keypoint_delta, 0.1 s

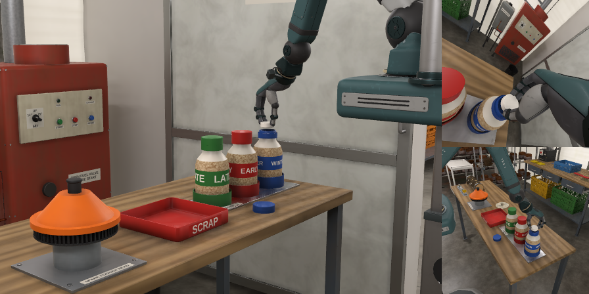R 138 227 1736, 0 100 0, -53 0 85, 33, tips 15 21 124, 21 69 125, 4 69 125. Camera 430, 0 17 98, 100 0 0

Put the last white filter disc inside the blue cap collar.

R500503501492500513508500487t501511498i500492498m500497499
